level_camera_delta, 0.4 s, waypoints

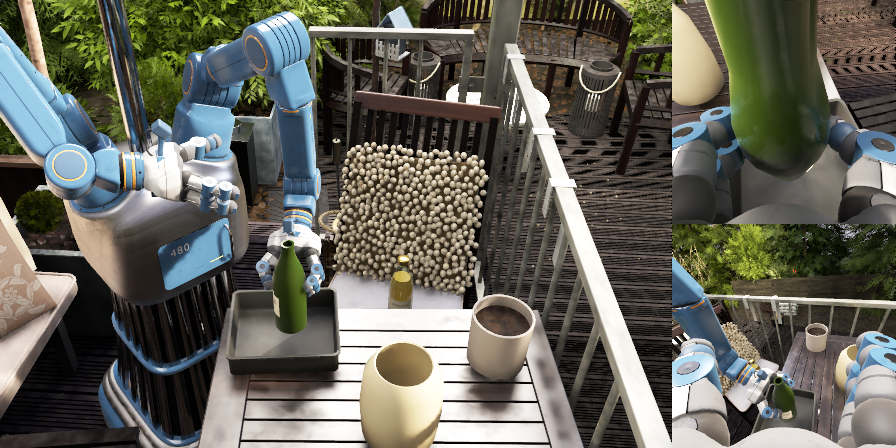R -192 555 884, 93 18 32, 29 18 -94, 115, tips 0 -72 116, 15 70 117, -15 70 117. L -95 868 964, -9 50 -86, -99 0 11, 58, tips 0 41 115, 15 -39 117, -16 -40 117. Camera 1751, 0 60 80, 100 0 0

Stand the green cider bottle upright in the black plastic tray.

R500500501 L484520506500502500485t500478493i501518495m502519495
